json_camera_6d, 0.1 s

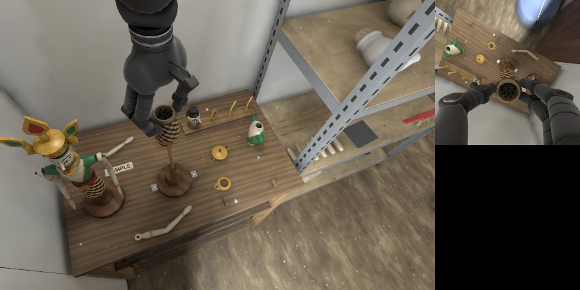R -110 -65 519, -9 50 86, -69 59 -41, 44, tips 0 -34 176, 15 33 178, -15 32 178. Base. Camera 801, 9 -49 -87
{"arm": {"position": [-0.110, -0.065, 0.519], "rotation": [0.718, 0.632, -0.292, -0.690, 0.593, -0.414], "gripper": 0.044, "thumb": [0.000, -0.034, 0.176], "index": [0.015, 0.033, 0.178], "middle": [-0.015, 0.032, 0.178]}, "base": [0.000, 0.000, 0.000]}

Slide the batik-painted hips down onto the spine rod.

{"arm": {"position": [-0.111, -0.061, 0.526], "rotation": [0.720, 0.632, -0.287, -0.688, 0.597, -0.412], "gripper": 0.029, "thumb": [0.000, -0.024, 0.174], "index": [0.015, 0.023, 0.176], "middle": [-0.015, 0.024, 0.176]}, "base": [0.000, 0.000, 0.000]}
